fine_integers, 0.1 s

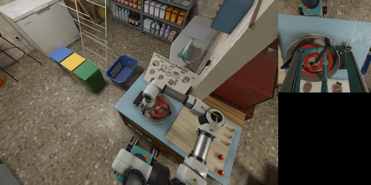R 414 124 916, -1 3 -100, 54 84 2, 15, tips 0 -10 199, 13 8 200, -14 7 199. Base. Camera 108 27 1798, 42 23 -88, 47 -88 0
41436,12401,91591,-8790,-30028,-373,1485,0,-1041,19862,1316,778,20004,-1401,726,19924,0,0,0

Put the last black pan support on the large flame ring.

41425,12417,90911,-8792,-30035,-384,23,0,81,19477,877,-143,19762,-1068,-147,19698,-1,-8,-1
